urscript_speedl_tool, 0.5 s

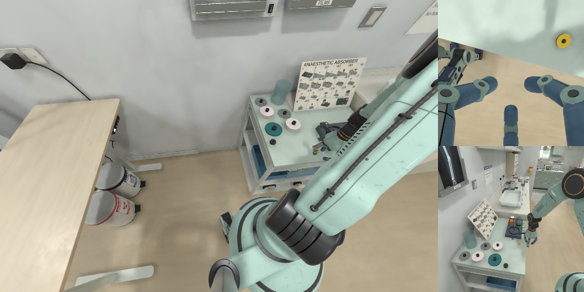R 500 627 338, 0 100 0, 99 0 -12, 37, tips 0 -27 147, 23 13 146, -23 13 146. Base. Head -20 59. Camera 750, 0 86 52, 100 0 0

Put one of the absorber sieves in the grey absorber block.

speedl(in_tool([0.000, 0.000, 0.000, 0.00, 0.00, 0.00]), a=5)
rq_move(187)
set_thumb([0.000, 0.000, 0.000])
set_index([0.000, 0.000, 0.000])
set_middle([0.000, 0.000, 0.000])
set_base([0.018, 0.064, 0.015])
set_head([0.00, 0.00])
